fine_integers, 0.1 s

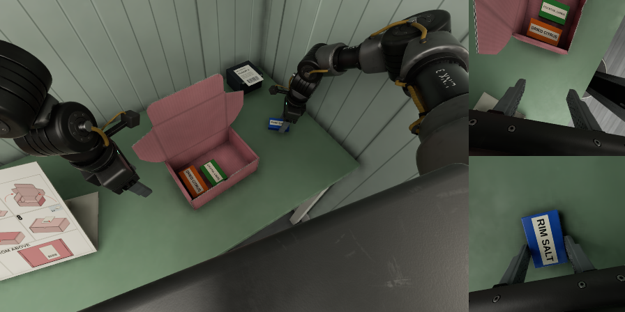R 583 -398 17, 9 15 -99, 87 -50 0, 55. L 396 103 237, 5 -17 -98, -94 -35 1, 66. Base. Head -20 58. Camera 115 -24 687, 50 -18 -85, -35 -94 0
58331,-39756,1748,-26391,-15283,-2296,5470,39570,10345,23690,24787,-17255,2092,6622,0,0,0,-3543,10111

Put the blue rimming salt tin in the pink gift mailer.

58281,-39829,1730,-26368,-15262,-2334,4755,39538,10375,23711,24785,-17255,2095,6622,7,0,3,-3517,10106
